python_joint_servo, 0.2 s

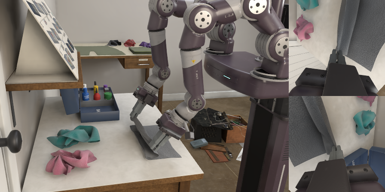R joints -10 59 14 118 0 -43 -82, 464 -121 71, 54 9 -84, 84 0 54, 3. L joints -11 41 54 95 -1 -46 -75, 435 118 52, 58 -12 -81, -82 -10 -57, 8. Torso joints 790. Base. Camera 694 976 574, -23 -91 -35, -97 23 3
right.servo_j([-0.168, 1.023, 0.238, 2.052, 0.003, -0.753, -1.432])
right.gripper.move(0.003)
left.servo_j([-0.184, 0.712, 0.935, 1.660, -0.010, -0.797, -1.318])
left.gripper.move(0.008)
torso.move(0.790)
base.move(0.000, 0.000, 0.000)

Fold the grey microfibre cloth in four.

right.servo_j([-0.172, 1.049, 0.290, 2.074, 0.004, -0.874, -1.427])
right.gripper.move(0.005)
left.servo_j([-0.189, 0.729, 0.978, 1.662, -0.012, -0.880, -1.310])
left.gripper.move(0.004)
